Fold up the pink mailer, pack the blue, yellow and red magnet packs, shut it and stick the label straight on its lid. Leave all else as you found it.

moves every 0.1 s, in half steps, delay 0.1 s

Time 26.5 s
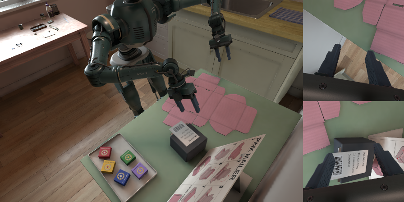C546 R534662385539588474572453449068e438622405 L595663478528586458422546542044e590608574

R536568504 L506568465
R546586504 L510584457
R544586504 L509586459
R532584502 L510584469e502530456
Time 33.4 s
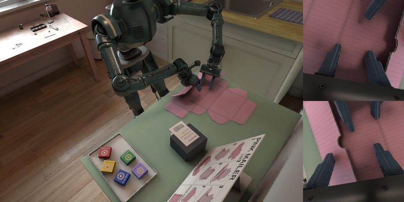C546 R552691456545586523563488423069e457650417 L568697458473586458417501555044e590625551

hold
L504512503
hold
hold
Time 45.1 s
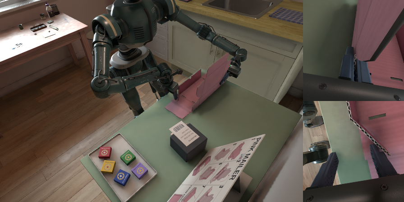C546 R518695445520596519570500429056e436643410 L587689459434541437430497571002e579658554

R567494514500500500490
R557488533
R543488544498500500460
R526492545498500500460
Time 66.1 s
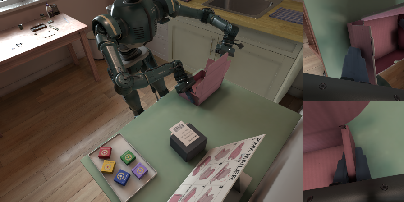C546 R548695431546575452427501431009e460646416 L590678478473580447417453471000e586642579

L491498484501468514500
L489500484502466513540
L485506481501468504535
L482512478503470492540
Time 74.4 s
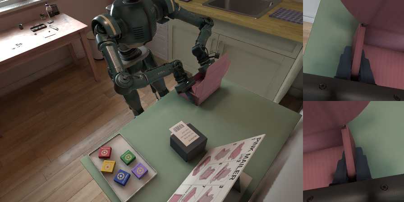C546 R548695431546575453428501431009e460646416 L586694467547574452429500430009e584651564

hold
R502528500496498499523 L495530503502500502523
hold
hold
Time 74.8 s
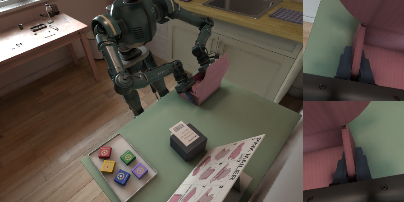C546 R548695431546575453428501431009e460646416 L586694467547574452429500430009e584651564

hold
hold
hold
hold
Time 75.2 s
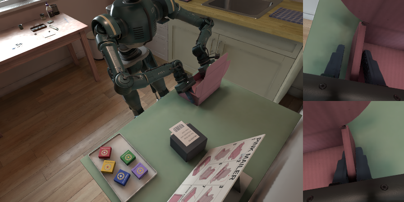C546 R548695431546576453428501431014e460646416 L585695467546576453429500430032e584651564

hold
R500526498 L500524502497500495500
R497526495487500504500 L501524504502502490500
R495520493484500507500 L503518507506502487500
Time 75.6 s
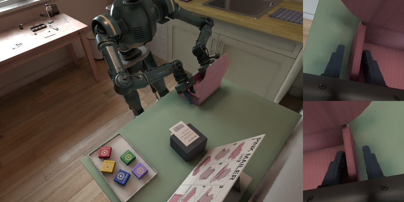C546 R548695431546576454428501430032e460646416 L585695467546576453429500430032e584651564

R497496495487500506500 L501494504504500489500
R498464502494502501500e509478496 L497462504499500496500
R489428514509502497500e497464485 L486426510498500510500
R469412523522504500531e478462478 L478414520501498527500
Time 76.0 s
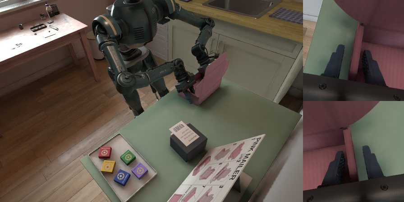C546 R547693431542576450429494430032e462644416 L585692468549576457428507431032e584650562

R444428504528510501500e454470473 L482428521502494535500
R429448477526518501500 L493448515503490537500
R418466459522524500500 L504464511503488537500
R412476447518526501500 L508474510501488537500
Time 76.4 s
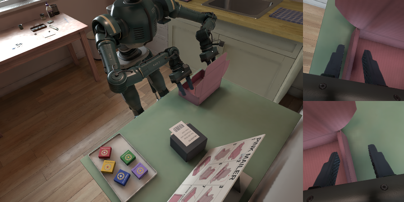C546 R539678432539583461425505434051e453637410 L582678472534585459430493428032e587642565

R413484442516526501500 L513480508501486537500
R418486436514528501500e408480490 L513480508501486537500
R423490429512528502500e416476495 L513480508502486535500
R429492422509526504500 L513480508502486535500
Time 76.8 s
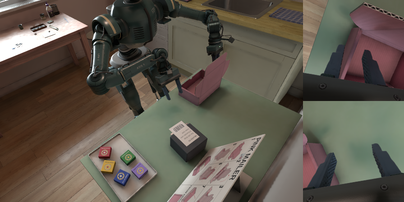C546 R518672419531589466413513453063e433634407 L584671474510592463444474421032e588640567

R436496417507526505500 L513482508502486535500
R439500412505528507500 L513482508501486537500
R441500410503528507500 L513482508501486537500
R443502410503526505500 L513480508504486535500
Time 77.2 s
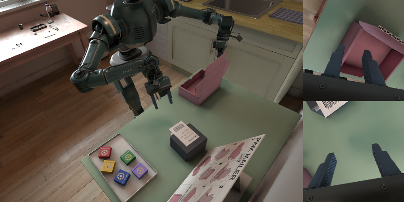C546 R504671401522592466405512473063e418630407 L587667476489592463461462416032e588639568

R443502412503526505500 L513480508504486535500
R443502412503526507500e479488504 L513480506502486535500
R443500410503526507500e483486503 L511482504501484537500
R445500411503526507500e487486502 L508482499501484537500
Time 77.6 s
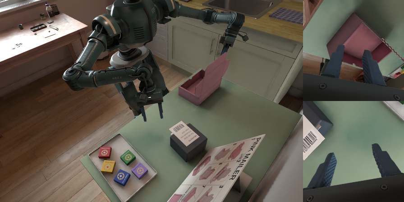C546 R491671381511593465401509492063e411628409 L590662478468587462482455412032e588639567

R443502410503526507500e498494500 L507482495502486535500
R443500410503528507500e504500499 L507482493502486535500
R445502413503528505500e509498497 L506482489502486535500
R445504413501526506500 L505482485501486537500
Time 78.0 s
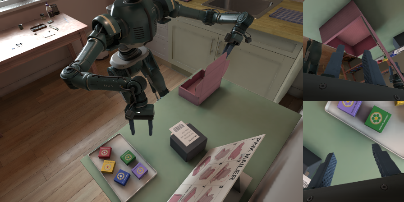C546 R479671362500594467401504513063e411627409 L591658477450576459504454411032e588639565

R446516415495526507500 L503482482501486537500
R450530418490528508500 L503482482502486535500
R454550427482528509500 L505482485502486535500
R462558440478524510500 L505482483502486535500
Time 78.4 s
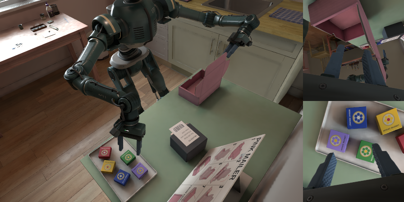C546 R467674343488594467406500533063e415627408 L592653474435560453525459412032e588641560

R478540465484514507500 L503482482501486537500
L503482484501486537500
R502502500 L503482484502486535500
R502502500498500500500 L503480482502486535500
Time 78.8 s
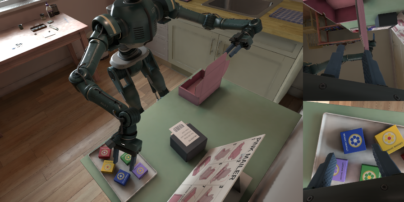C546 R462682334480589460410499544063e418630407 L593649470426542447544470415032e587643556

L503480482501486537500e496508497
R502500500 L505482483501484537500
L505482485504484535500
L503482484502486535500
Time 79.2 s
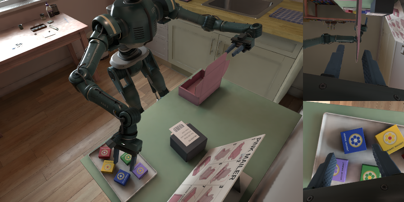C546 R462683334480589459410500544063e418631407 L594645467424524440557483420032e586645555

L503480482501486537500
L503484484502486535500
L502488490500492520500
hold
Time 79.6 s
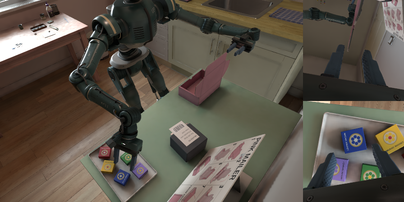C546 R463683334480589459410500544063e418630407 L595641463427502431569504427032e584649556

hold
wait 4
L500502502
hold
hold
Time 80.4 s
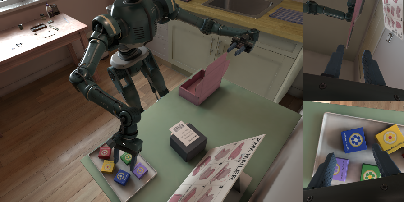C546 R463683334480589459410500544063e418630407 L595640463428500431569506428032e584650556

hold
R492522488 L483500491498498500500
R486542477500500498500 L468498484494498497500
R484548475 L465500479494498497500
